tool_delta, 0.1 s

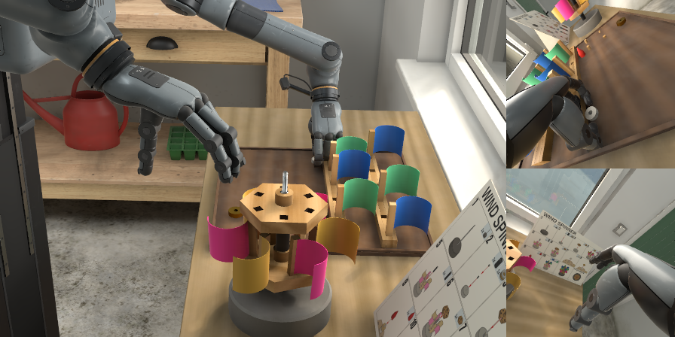R -70 433 832, 21 98 -7, 93 -22 -29, 96, tips 17 -13 122, 29 106 123, 6 107 125, -18 107 121. L 164 803 1562, -1 100 -3, -11 3 99, 19, tips 18 -22 108, 26 -71 109, 6 -44 75, -13 -40 67. Base. Camera 812, 1 47 88, 100 -2 0

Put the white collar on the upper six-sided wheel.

R500500500t500500500i500500500m500500500r500500500 L500500501500500500493t500495500i500505500m500500500r500500500 B500500500
